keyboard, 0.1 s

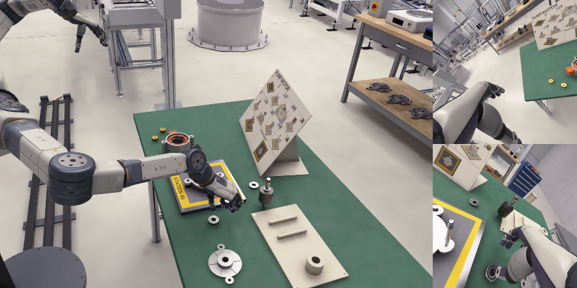R 56 798 823, 0 100 0, 100 0 7, 44, tips 15 17 124, 24 76 125, 6 77 125, -10 40 66, -21 39 60. L -467 488 1369, 0 100 0, -71 0 -70, 96, tips 15 12 123, 21 -106 124, 4 -106 125, -13 -107 122, -28 -104 102. Camera 1714, 2 56 83, 100 -4 0

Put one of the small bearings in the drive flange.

R> f4 s1
